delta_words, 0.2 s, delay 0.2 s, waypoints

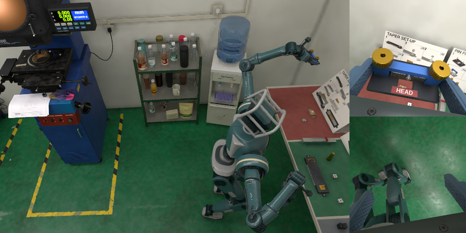R 577 1443 606, 0 100 1, -38 1 -93, 110. L 851 1096 1374, 85 51 16, 17 3 -98, 99. Base. Camera 1654, -3 77 64, 100 3 0

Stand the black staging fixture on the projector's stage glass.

R up 1 tipaway 0 L left 1 up 2 tipaway 0 close 19 B422498541
